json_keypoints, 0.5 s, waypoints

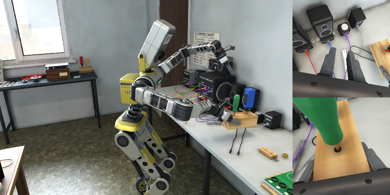R 567 -26 113, 73 43 -54, 51 -86 0, 70. L 551 247 340, 57 0 -82, 0 -100 0, 23. Base. Camera 435 -1344 698, -28 90 -33, 96 28 -4
{"right": {"points": [479.8, -76.9, 177.7, 544.4, 13.2, 113.3, 589.9, -64.4, 113.2]}, "left": {"points": [482.4, 247.4, 438.5, 550.6, 226.0, 339.8, 550.7, 268.7, 339.9]}, "base": [0.0, 0.0, 0.000]}

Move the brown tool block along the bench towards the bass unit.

{"right": {"points": [425.7, 90.6, 174.6, 486.9, 182.2, 112.3, 532.6, 116.6, 112.2]}, "left": {"points": [481.4, 247.2, 439.8, 549.8, 225.7, 341.3, 549.9, 268.4, 341.3]}, "base": [0.2, 0.0, 0.000]}
